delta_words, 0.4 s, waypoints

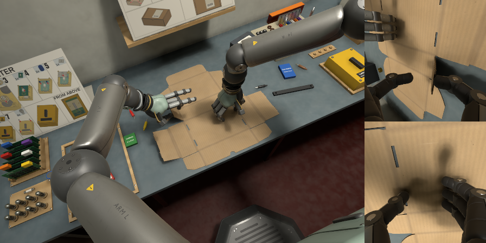R 113 743 480, -1 100 0, -93 -1 -38, 56, tips 0 -37 145, 23 35 147, 0 36 147, -23 36 146. L -100 695 460, 56 79 23, -73 61 -31, 30, tips 0 22 126, 23 -102 129, 0 -26 131, -23 -102 129. Base. Camera 763, -9 85 51, 99 11 0

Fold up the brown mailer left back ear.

R right 1 down 11 near 1 tipright 1 open 1t500501501i500507502m500502501r500500500 L left 29 up 1 near 7 tipnear 2 tipleft 4 open 6t500507504i500500501m500500499r500500501 B500500500
